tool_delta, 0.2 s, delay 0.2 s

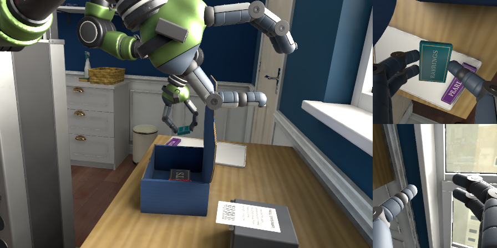R 96 20 329, 95 31 -1, 31 -95 0, 50, tips 0 -34 146, 12 32 147, -12 32 147. L 4 256 883, 26 96 0, -96 26 3, 37, tips 0 26 145, 12 -28 146, -12 -28 146. Base. Camera 378, 2 27 96, 100 -6 0

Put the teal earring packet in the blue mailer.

R500500501500500500501t500500500i500500500m500500500 L618493495502500498485t500490498i500507499m500507499 B500500500
